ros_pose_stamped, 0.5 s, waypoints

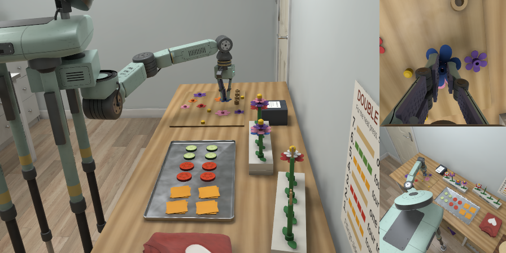R 738 378 880, 0 0 -100, 86 -50 0, 11. Base. Camera 417 -1302 1479, 8 91 -40, 99 -11 -7
pose: {position: {x: 0.7383, y: 0.3782, z: 0.8797}, orientation: {x: -0.867, y: -0.498, z: -0.003, w: 0.000}}
gripper: {position: 0.0108}
base: {forward: 0.0000, left: 0.0000, turn_left: 0.000}

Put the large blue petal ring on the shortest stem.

pose: {position: {x: 0.7854, y: 0.2042, z: 0.9700}, orientation: {x: -0.875, y: -0.484, z: 0.001, w: 0.001}}
gripper: {position: 0.0097}
base: {forward: 0.0000, left: -0.0001, turn_left: 0.000}
